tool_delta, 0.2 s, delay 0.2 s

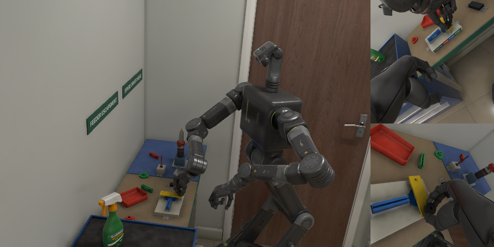R 20 991 1552, 0 100 0, -56 0 83, 19, tips 15 30 124, 24 64 125, 6 63 125, -10 43 56, -22 42 51. L 202 949 1384, 0 100 1, 97 0 -22, 31, tips 15 -24 124, 24 -70 126, 7 -70 125, -10 -40 66, -22 -39 59. Base. Camera 1059, 2 38 93, 100 -5 0

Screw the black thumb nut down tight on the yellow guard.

R500501500500500500511t499494500i500505500m500504500r500500500l501499501 L500500500500500500499t500501500i500499500m500501500r500500499l500500500 B500500500
